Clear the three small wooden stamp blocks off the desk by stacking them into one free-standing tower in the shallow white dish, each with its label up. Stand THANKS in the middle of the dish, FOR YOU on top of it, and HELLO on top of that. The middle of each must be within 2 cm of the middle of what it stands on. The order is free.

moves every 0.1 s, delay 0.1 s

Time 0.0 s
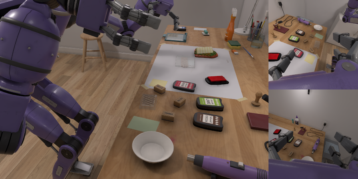C530 R510532378595532497496501400128e421584348 L532562499498550413407467483128e487593585

hold
R500500499 L500503492502498500500
R499499497 L499509480504494501497
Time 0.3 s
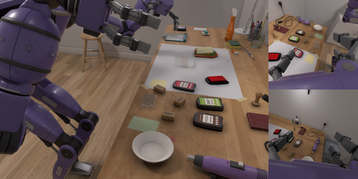C530 R510532378595532497496501400128e421584348 L532562499498550413407467483128e487593585

R498499494 L497515467507490501500
R497499490 L496519457509487501477e512493495
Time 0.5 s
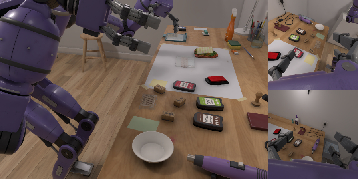C530 R510531377595532497496501400128e421584348 L532565493502554416409467476128e487593585

R497498487 L495522452510485501500e519490488
R497498485 L496522450510484501460e526488482
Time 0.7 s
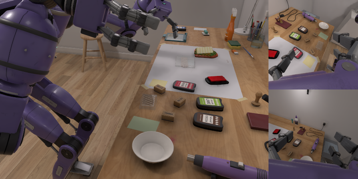C530 R509531375595532497496501400128e421585348 L531569486508559419411468467127e490591584

R496497482 L496522451510485501468e533487471
R495497479 L496522451510485501467e537491459
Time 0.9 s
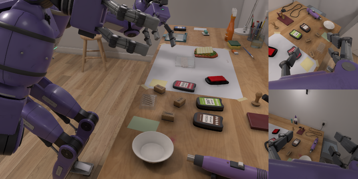C530 R509530372595532497497501400128e420585349 L531574475517565426416470454100e496588580

R494496478 L495521450510485501500e537494447
R494496478 L495521450510485501472e534497436
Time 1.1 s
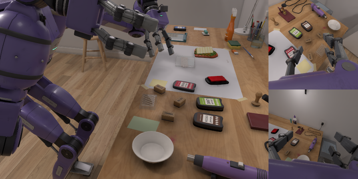C530 R508530367595532497497501400128e419586349 L530579464525571434423473443078e504585571

R494496478 L495522450510485501500e529498430
R494497478 L495523450510484501500e524495428
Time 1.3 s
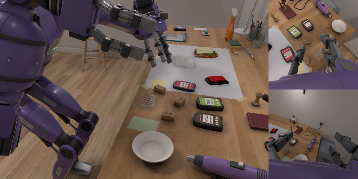C530 R506529363595532497497501400128e418586349 L529584453531576443430478432059e512585557

R495497479 L495524451510484501500e522482434
R495497481 L496526453510485501500e519470440
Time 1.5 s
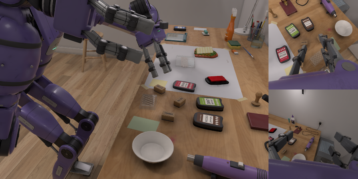C530 R505528356595532497497501400128e417587349 L527590439538581456441484421050e517584541

R496497484 L498530458510486501500e514467445
R496497487 L500534464510486502500e508472450
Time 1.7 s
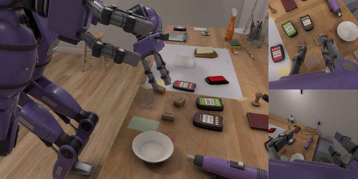C530 R504527353595532497497501400128e416586349 L527595431541584464449489415050e521577528

R497498491 L501533474508488502500e502483459
R499499494 L502527485506491501500e500489473
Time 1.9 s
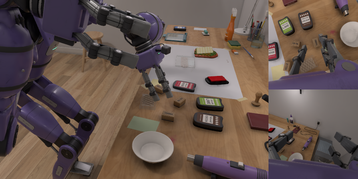C530 R503527350595532497497501400128e416586349 L527604422543587478460496408050e523571517

L502518494503494500500e500493487
hold
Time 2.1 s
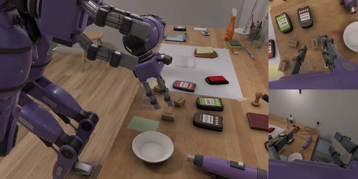C530 R503527349595532497497501400128e416586348 L528609419544588485466500406050e523569510

L500501500
R500500500
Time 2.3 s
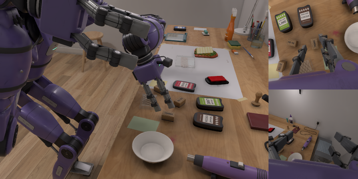C530 R503527349595532497496501400128e416586348 L528610419545588485467500405050e523568509

L500501500500500500495
L503505498500501501500
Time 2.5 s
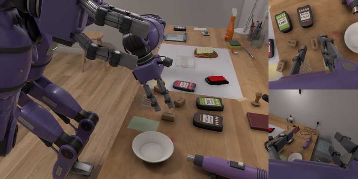C530 R503527349595532497496501400128e416586348 L528610419544588485467500406050e523568509

L508512494
L511517493
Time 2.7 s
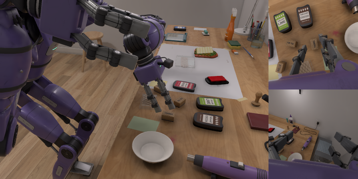C530 R503527349595532497496501400128e416586348 L528611419544589485467500406050e523568509

L510519494
L508516497
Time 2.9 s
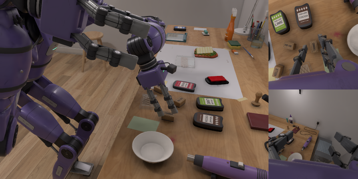C530 R503527349595532497496501400128e416586348 L531615417543589485467500406046e523570508

L506512498
L504508499
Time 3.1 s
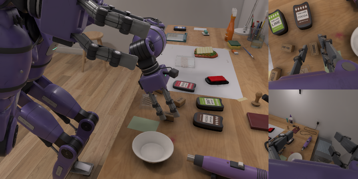C530 R503527349595532497496501400128e416586348 L533619416543589485467500406045e522571508

hold
L500500500
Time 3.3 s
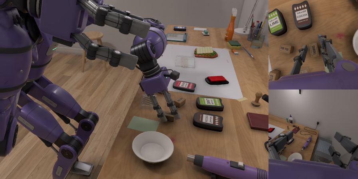C530 R503527349595532497496501400128e416586348 L534621416543589485467500406045e522572508

hold
L500499500500500500460
L500500500500500500460
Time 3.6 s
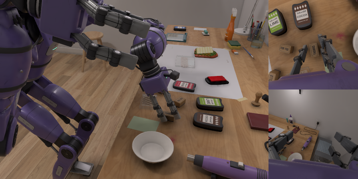C530 R503527349595532497496501400128e416586348 L534621416543589484466500406045e522572509

L500500500500500500460
hold
hold
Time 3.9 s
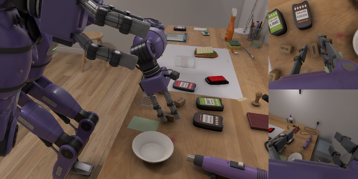C530 R503527349595532497496501400128e416586348 L534621416543589484466500406045e522572509

L500500500500500500463
hold
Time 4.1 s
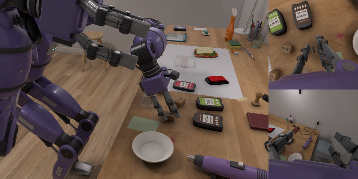C530 R503527349595532497496501400128e416586348 L534621416543589484466500406029e522572509

L500492499
L500479499
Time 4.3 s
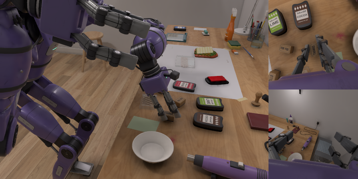C530 R503527349595532497496501400128e416586348 L534621416543589484466500406029e522572509

L496469491500504500500
L490465479500511500500
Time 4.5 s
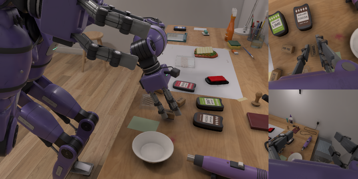C530 R503527349595532497496501400128e416586348 L534616416544589484466500406029e522570508

L485472465500514500500
L481487455500516500500
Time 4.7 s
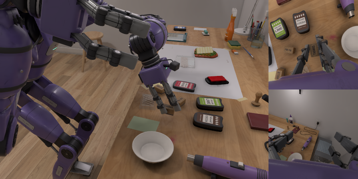C530 R503527349595532497496501400128e416586348 L532609412542589481459500409029e523566505

L479497451500516500500
L479500451500516500500
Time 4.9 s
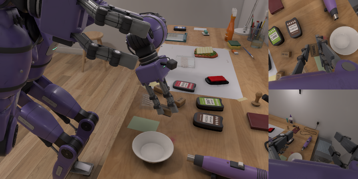C530 R503527349595532497496501400128e416586348 L527605402539589477448500414029e522564498

L479502452499516500500
L480504454499516499500
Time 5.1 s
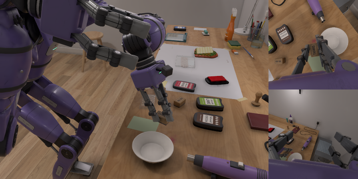C530 R503527349595532497496501400128e416586348 L524605394537589474441500419029e519562489

L483506462499513499500
L488508472499510500500
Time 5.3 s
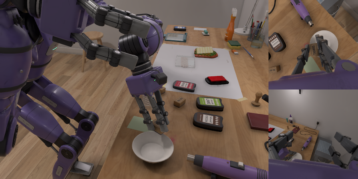C530 R503527349595532497496501400128e416586348 L518606381533589468429501429029e515562482

L493506484499506500500
L498503494
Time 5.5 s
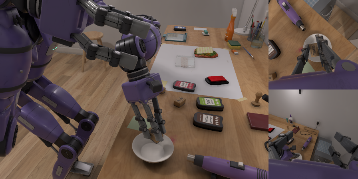C530 R503527348595532497496501400128e416586348 L516607375531589466425501433029e513562477

hold
hold
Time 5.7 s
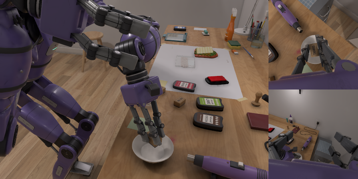C530 R503527349595532497496501400128e416586348 L515608372530589465423501436029e512562476

hold
L500500500
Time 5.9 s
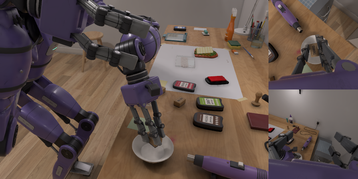C530 R503527349595532497496501400128e416586348 L515608372530589465423500436029e512563477

L500501500
L500508500
L500515500
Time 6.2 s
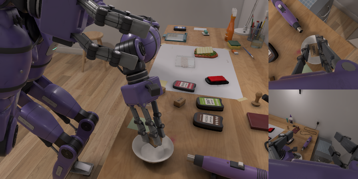C530 R503527349595532497496501400128e416586348 L515609372530589465423500436029e512563477

L500516500
L500514500
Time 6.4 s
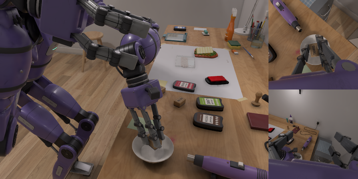C530 R503527349595532497496501400128e416586348 L515611372530589465423500436029e512564477

L500513500
L500510500
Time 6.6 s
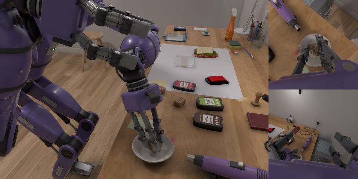C530 R503527349595532497496501400128e416586348 L515615372530589465423500436029e511566477

L500507500
L499505500500501500513
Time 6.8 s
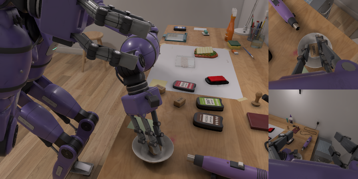C530 R503527349595532497496501400128e416586348 L515617372530589465423500436029e511567477

L499503500
hold
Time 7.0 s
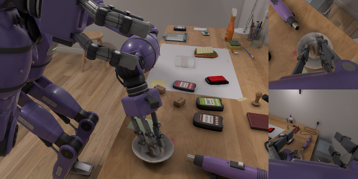C530 R503527349595532497496501400128e416586348 L515618372530589465423500436029e511568477

hold
hold
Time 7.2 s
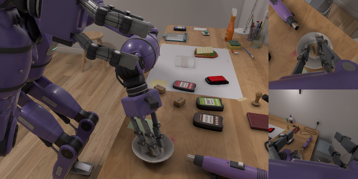C530 R503527349595532497496501400128e416586348 L515619372530589464423500437031e511568477

hold
hold
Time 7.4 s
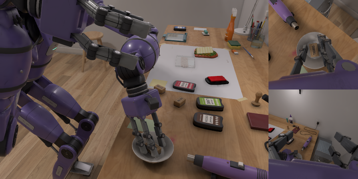C530 R503527349595532497496501400128e416586348 L515619372529589465423500437042e511568477

hold
L500488500500500500526
L501477503
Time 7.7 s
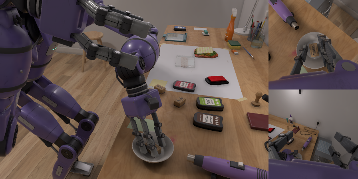C530 R503527349595532497496501400128e416586348 L515619372529589465423500437042e511568477

L506472514500499500500
L512474527500498500500
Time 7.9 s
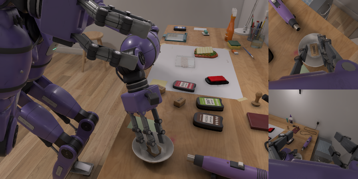C530 R503527349595532497496501400128e416586348 L515614373529589464422500437042e512566478

L516483538500498500500
L518494544500498501500
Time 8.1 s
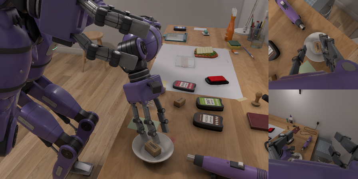C530 R503527349595532497497501400128e416586349 L517608378530589465423500436061e515563482

L519500546500497501500
L519501547e514500545
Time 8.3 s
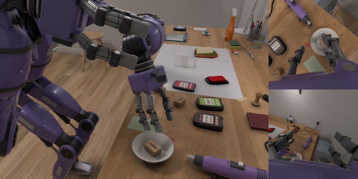C530 R503527349595532497497501400128e416586349 L520606386531588465424500435068e519563492

L519501547501498500500
L519501547501497500500
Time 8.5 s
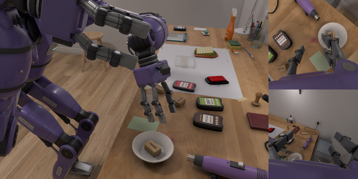C530 R503527349595532497497501400128e416586349 L524606396531588465425500433068e523564502

L519501547
L519501547501498501500
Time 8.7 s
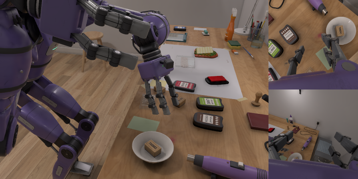C530 R503527349595532497497501400128e416586349 L529606409532588466427500432068e525564512

L519501546501497501500
L519503546500497500500
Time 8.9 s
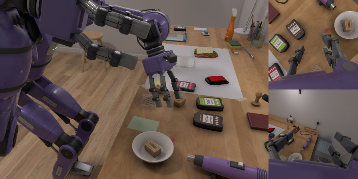C530 R503527349595532497497501400128e416586349 L533606419532588466428500431068e525564522

L518504543500498500500e496496544
L516505539501498500500
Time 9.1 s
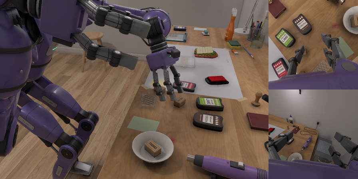C530 R503527349595532497497501400128e416586349 L538606429533588467429500429068e525564533

L513506531
L509506522500499500500
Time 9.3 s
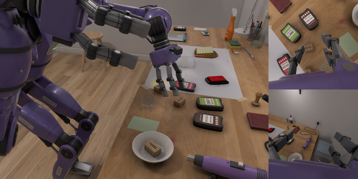C530 R503526349595532497497501400128e416586349 L541607438533588467430500428068e524563542

L505503511500499500500
hold
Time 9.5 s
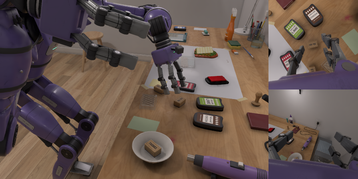C530 R503527349595532497497501400128e416586349 L543609443534588467431500428068e523563547

hold
hold
